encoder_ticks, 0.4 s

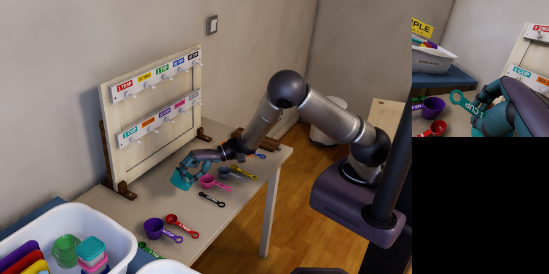R joints -54 55 -37 113 -34 -73 52, 497 345 142, 16 60 -78, 61 56 56, 12, tips 16 32 124, 24 59 125, 5 59 125, -10 42 56, -22 42 51. Torso joints 651. Base. Camera -231 987 904, 60 -60 -52, -70 -71 1
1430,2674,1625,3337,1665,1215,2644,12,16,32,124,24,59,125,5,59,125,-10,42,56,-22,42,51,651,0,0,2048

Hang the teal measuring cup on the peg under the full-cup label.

1437,2691,1724,3351,1939,1214,2641,0,17,51,118,23,51,122,5,48,121,-10,41,56,-21,41,52,651,0,0,2048
